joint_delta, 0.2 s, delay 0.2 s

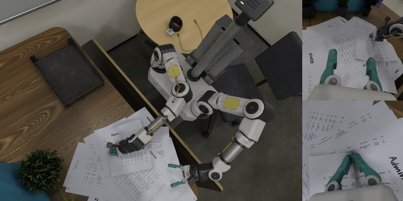R joints -68 70 -62 76 -141 -40 40, 587 43 16, 52 -24 -82, -42 -91 0, 1. L joints 95 25 59 122 59 43 59, 453 312 145, 71 -49 -50, -57 -82 0, 72. Torso joints 492. Camera 639 105 1046, -36 -14 -92, -74 65 19

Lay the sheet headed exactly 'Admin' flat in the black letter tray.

R484444449494483430478499 L501500500501500500499500
